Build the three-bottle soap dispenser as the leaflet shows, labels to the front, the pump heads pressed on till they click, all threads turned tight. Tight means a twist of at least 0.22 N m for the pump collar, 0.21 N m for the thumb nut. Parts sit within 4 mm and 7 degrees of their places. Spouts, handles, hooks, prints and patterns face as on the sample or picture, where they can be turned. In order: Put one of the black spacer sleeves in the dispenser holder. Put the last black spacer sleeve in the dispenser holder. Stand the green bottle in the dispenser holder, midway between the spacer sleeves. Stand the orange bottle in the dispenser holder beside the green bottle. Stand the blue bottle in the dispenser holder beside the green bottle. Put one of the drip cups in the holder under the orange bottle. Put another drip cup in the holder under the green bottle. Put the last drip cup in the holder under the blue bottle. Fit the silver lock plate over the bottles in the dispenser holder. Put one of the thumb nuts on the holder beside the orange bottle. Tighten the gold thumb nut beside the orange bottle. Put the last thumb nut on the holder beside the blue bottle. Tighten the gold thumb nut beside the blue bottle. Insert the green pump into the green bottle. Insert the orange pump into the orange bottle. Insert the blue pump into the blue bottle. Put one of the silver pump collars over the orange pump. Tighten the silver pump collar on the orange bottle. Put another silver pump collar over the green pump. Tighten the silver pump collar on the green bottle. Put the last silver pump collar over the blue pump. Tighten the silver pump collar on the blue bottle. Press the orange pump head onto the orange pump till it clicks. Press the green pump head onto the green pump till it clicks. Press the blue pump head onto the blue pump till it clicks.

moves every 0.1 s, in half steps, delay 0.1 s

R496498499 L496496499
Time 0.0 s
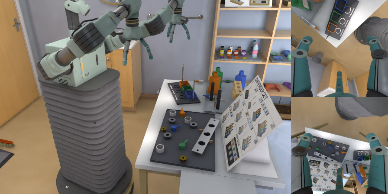C528 R485590523500600500547500588142t500418647i571541647m429541647e447552468 L548595628500600500453500412142t500582647i571459647m429459647e511562575

hold
hold
hold
L498498499
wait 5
L496496499 B503503501
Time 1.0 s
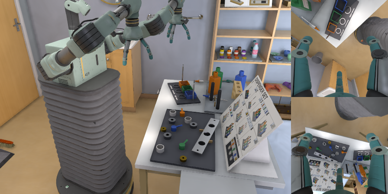C528 R486590523500600500547500588142t500418647i571541647m429541647e447552468 L548595628500600500453500412142t500582647i571459647m429459647e511562575

B511511505
B522522509
B532532513
B539539516
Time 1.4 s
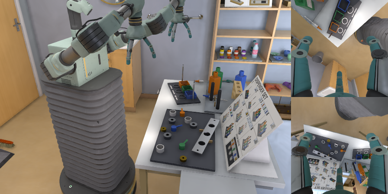C528 R495590527500600500545499589142t500418647i571541647m429541647e460552472 L556594633501600500455501411142t500582647i571459647m429459647e521563580

B543543518
B543543518
B539539517
B532532514
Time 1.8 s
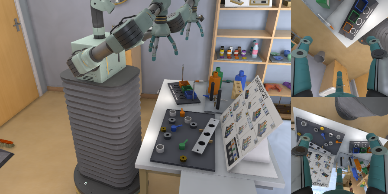C528 R524591541499600500540501592142t500418647i571541647m429541647e488552483 L578596650499600500460499408142t500582647i571459647m429459647e544562594

B523522510
B512511505
hold
hold
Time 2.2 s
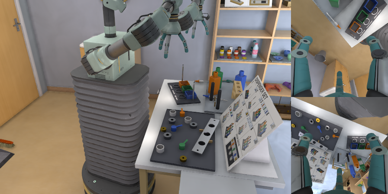C528 R532590545499600500538500592142t500418647i571541647m429541647e498552486 L584595655500600500462500408142t500582647i571459647m429459647e551562598

hold
hold
hold
hold
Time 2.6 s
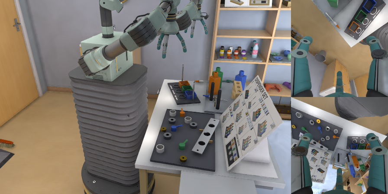C528 R531590545500600500538500592142t500418647i571541647m429541647e498552487 L583595655500600500462500408142t500582647i571459647m429459647e551562599

hold
R494496498
hold
hold
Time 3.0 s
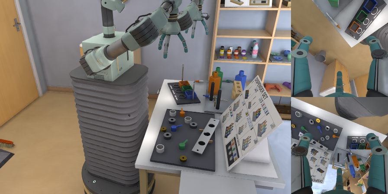C528 R531590545500600500538500592142t500418647i571541647m429541647e498552487 L584595655500600500462500408142t500582647i571459647m429459647e552562599

hold
hold
hold
Le491482499
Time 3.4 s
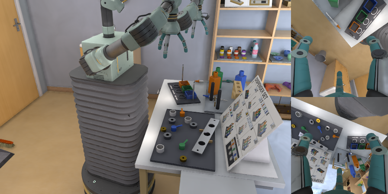C528 R531590545500600500538500592142t500418647i571541647m429541647e498552487 L584595655500600500462500408142t500582647i571459647m429459647e552562599

Le481466496
Le472450495
Le470448498
Le467444501
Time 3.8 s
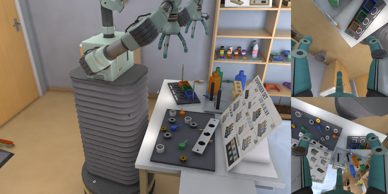C528 R531590545500600500538500592142t500418647i571541647m429541647e498552487 L584595655500600500461500408142t500582647i571459647m429459647e547555598

Le465442507
Le463442510
R490498490 L498498496500502500500t500492500i493504500m507504500e467452511
R479498478 L497500490501508498500t500488500i489506500m511506500
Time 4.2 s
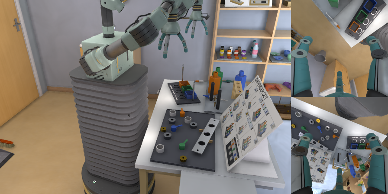C528 R531590545500600500538500592142t500418647i571541647m429541647e498552487 L584595655500600500461500408142t500580647i570460647m430460647e541545600

R461496452 L500506480500516500500t500489500i490506500m510506500
R440498422 L502512467501528498500t500491500i491505500m509505500
R423498398 L507518456500536500500t500494500i490506500m510506500
R412498385 L506522450500540500500t500495500i490506500m510506500
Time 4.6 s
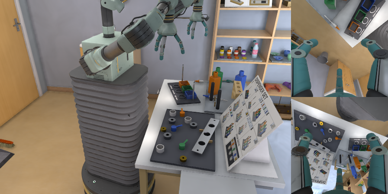C528 R523590534500600500538500592142t500418647i571541647m429541647e490553476 L585597651500600500450500414115t500567647i556467647m444467647e539544597

R409498383 L507524449500542500500t500495500i491505500m509505500e491506471
R408498385 L506526450500542500500t500493500i490506500m510506500
R410498386 L508524451500544500500t500492500i490506500m510506500
R410498386 L508526451500544500500t500492500i490506500m510506500
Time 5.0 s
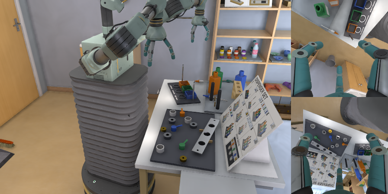C528 R508590514500600500538500592142t500418647i571541647m429541647e472556459 L586602642500600500430500429092t500559647i545474647m455474647e537544592

R411498387 L509526453500544500500t500492500i490506500m510506500
R411498387 L508526451498544499500t500492500i490506500m510506500
R411498387 L509524453498542499500t500491500i489506500m511506500e491506479
R410498389 L508524451500542500500t500490500i489506500m511506500e490506480
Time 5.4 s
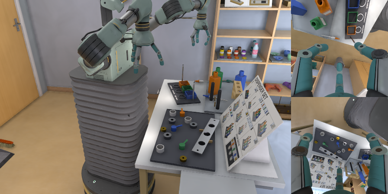C528 R494590494500600500538500592142t500418647i571541647m429541647e449559448 L588606633500600500414500449067t500549647i533481647m467481647e535546587

R410498389 L509524453500542500500t500488500i489506500m511506500
R412498390e362524487 L509526453500544500500t500488500i495503500m505503500
R413496388e367522496 L508526454498544499500t500487500i495503500m505503500
R414496389 L508526454498544499500t500487500i496502500m504502500
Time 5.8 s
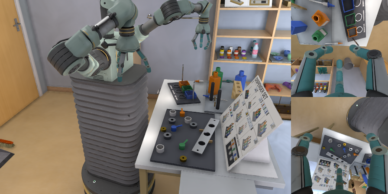C528 R479590475500600501539499592142t500418647i571541647m429541647e425564445 L590611625500600500404500472044t500534647i524486647m476486647e533547584

R424496404 L508526454498544499500t500495498i493504497m507504497
R439498424 L511526454500542500500t500483493i477513488m523513488
R461498452 L511526454500542500500t500495499i495503498m505503498
R480496476 L511526454500542500500t500486495i486508493m514508493
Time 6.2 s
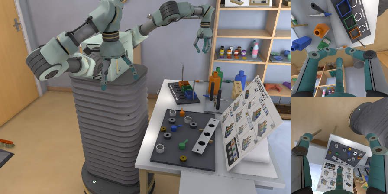C528 R468591460500600501538499592142t500418647i571541647m429541647e410568445 L592615617500600500400500497010t500519643i509495641m491495641e532548580

L511526454500544500500t500505504i512493506m488493506e495504489
L508528454500544500500t500505503e494494498
L508526454500544500500e494486505
L508524454498544499500e497492505
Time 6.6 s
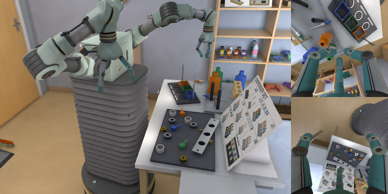C528 R467590459500600500538500592142t500418647i571541647m429541647e409568446 L593621608500600500403499522028t500523646i519489646m481489646e531548579

L509524453498542499500
L509526453498542499500e503504500
L509526453500542500500e504504501
L509524453500544500500
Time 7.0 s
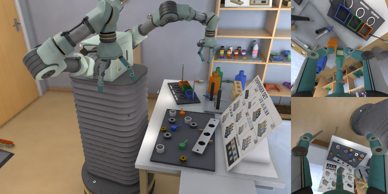C528 R467590459500600500539500592142t500418647i571541647m429541647e409568446 L595625600500600500411500546031t500524647i520488647m480488647e531547579

L508524454500544500500
L508526454500544500500
L508526454498542499500
L509526453498542499500
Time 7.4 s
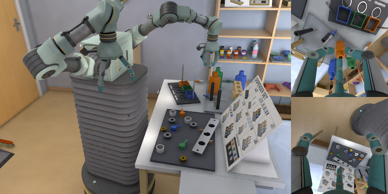C528 R467590459500600500538500592142t500418647i571541647m429541647e409568446 L597630592500600500426500567031t500524647i520488647m480488647e531549578

L509524453498542499500
L509526453500544500500
L510526455500544500500
L509526457500542500500
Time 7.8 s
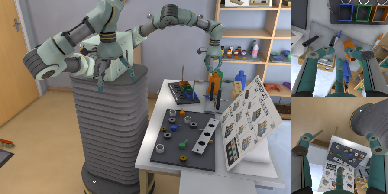C528 R467590459500600500539500592142t500418647i571541647m429541647e409568446 L599634583500600500445500583031t500524647i520488647m480488647e532553576

L508520461500536500500
L504514471500528500500
L501508481500518500500
hold
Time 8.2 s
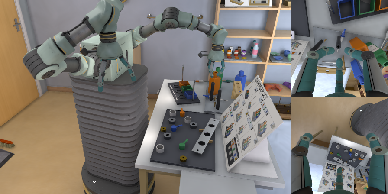C528 R467590459500600500539500592142t500418647i571541647m429541647e409568446 L600638577500600501461499592031t500524647i520488647m480488647e534555575

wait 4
R498496503 L499498504
R497494505 L498496506
hold
R497494505
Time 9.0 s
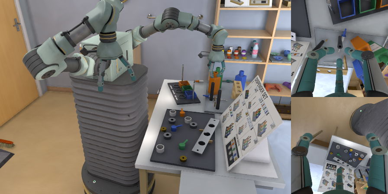C528 R467590459500600500539500592142t500418647i571541647m429541647e409567446 L600638577500600500462499593031t500524647i520488647m480488647e534555575

hold
hold
hold
L499516504
L499536504
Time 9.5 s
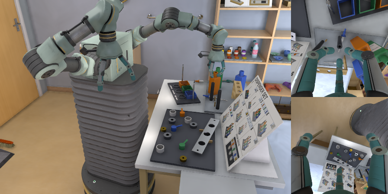C528 R467590459500600500539500592142t500418647i571541647m429541647e409567446 L600638577500600500462500593031t500524647i520488647m480488647e534555575

L499560504
L500572503
L500574503498500499500e522540496
L499570502t500495500i497502500m503502500
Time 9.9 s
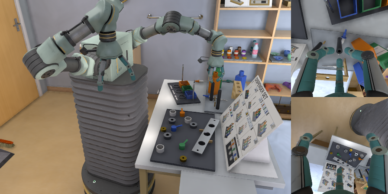C528 R467590459500600500539500592142t500418647i571541647m429541647e409567446 L601649577500600500462499593031t500524647i520488647m480488647e536561574

L498560503i496503500m504503500
L498550503t500495500i496503500m504503500
L498532503t500495500i496503500m504503500
Lt500495500i495502500m505502500
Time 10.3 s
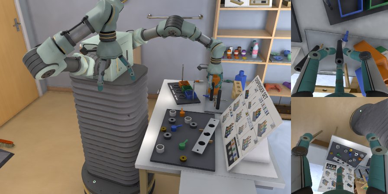C528 R467590459500600500539500592142t500418647i571541647m429541647e409567446 L601659577500600500462500592021t500518647i516491647m484491647e538566574

Lt500495500i495502500m505502500
Lt500495500i495502500m505502500
Lt500496498i495503497m505503497
Lt500493496i490506494m510506494
L499500502t500490494i486509491m514509491
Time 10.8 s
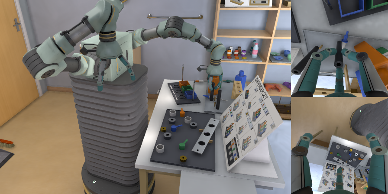C528 R467590459500600500539500592142t500418647i571541647m429541647e409567446 L601659577500600500462500592015t500514647i514492647m486492647e538566573

Li486508492m514508492
hold
L498494503i487506493
L497482505
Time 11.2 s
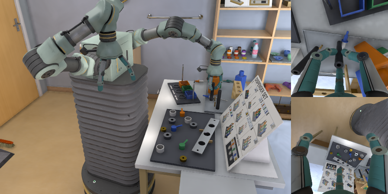C528 R467590459500600500539500592142t500418647i571541647m429541647e409567446 L601659577500600500462500592013t500514646i513493646m487492646e538566573

L493464513
L482442536
L466426562e476430523
L450422587
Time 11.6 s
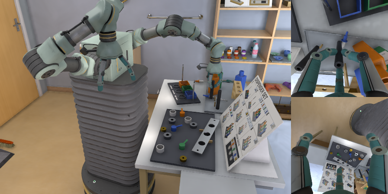C528 R467590459500600500539500592142t500418647i571541647m429541647e409567446 L599653580500600500462500592013t500514646i513493646m487492646e536560575

L443424600
L440430607
L440432607
L440436607e470426552
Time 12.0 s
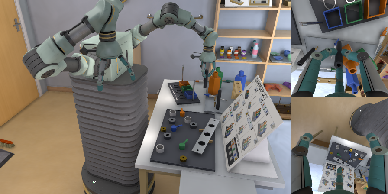C528 R467590459500600500539500592142t500418647i571541647m429541647e409567446 L590641596501600500462501592013t500514646i513493646m487492646e530545581

L439438609
L438440611
L438442611500500500500
L438442611
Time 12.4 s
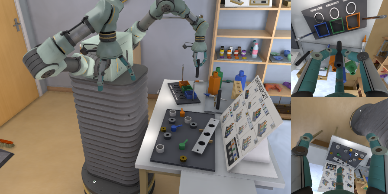C528 R467590459500600500539500592142t500418647i571541647m429541647e409567446 L580631614501600499462501592013t500514646i513493646m487492646e524533591

L438446611
L437452612e474458553
L439462609e479468549
L451480588e494484533
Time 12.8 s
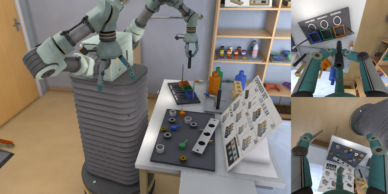C528 R467590459500600500539500592142t500418647i571541647m429541647e409567446 L569622632501600499462501593013t500514646i513493646m487492646e519524601

L466498562e507500515
L481506533e513508499
Le511508495
hold
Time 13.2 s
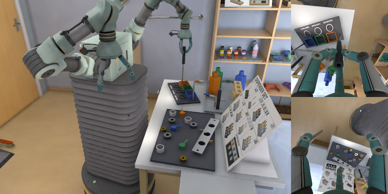C528 R467590459500600500539500592142t500418647i571541647m429541647e409567446 L564621642501600499462501593013t500514646i513493646m487492646e520524603

hold
hold
hold
L500504503
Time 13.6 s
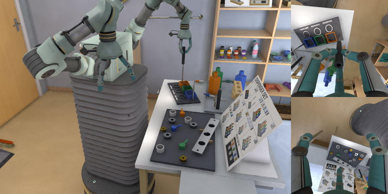C528 R467590459500600500539500592142t500418647i571541647m429541647e409567446 L564621642501600500462501593013t500514646i513493646m487492646e520524603

L500508503
L500512503
L499512504
L499512504
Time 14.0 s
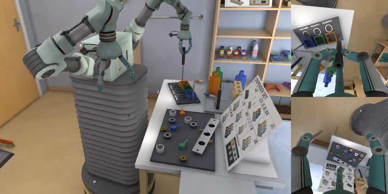C528 R467590459500600500538500592142t500418647i571541647m429541647e409567446 L564623642501600500462501592013t500514646i513493646m487492646e521525603

hold
L498504503
hold
hold
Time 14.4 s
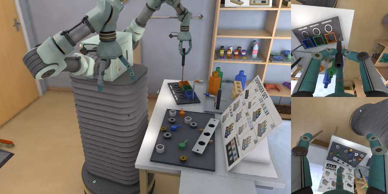C528 R467590459500600500539500592142t500418647i571541647m429541647e409567446 L564625643501600500462501592013t500514646i513493646m487492646e522525604

hold
L500514503
L500532503
L499562502
L499584502
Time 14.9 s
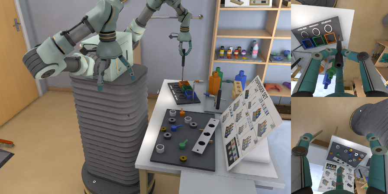C528 R467590459500600500539500592142t500418647i571541647m429541647e409567446 L564628643501600500462501593013t500514646i513493646m487492646e524527604

L499598502e559538525
L500602503e562542530
L498602503e564552521
L498598503e566564503
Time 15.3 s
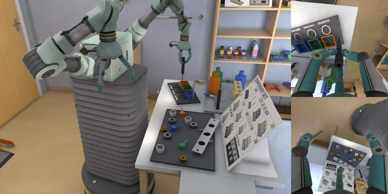C528 R467590459500600500538500592142t500418647i571541647m429541647e409567446 L564644642500600499462501593013t500514646i513493646m487492646e534534608

L498580503e555564488
L499558502t500493497i489504495m510507494e543554481
L499532502t500498499i496502498m504502498e524536483
Lt500501500i501500500m499500500e513518489
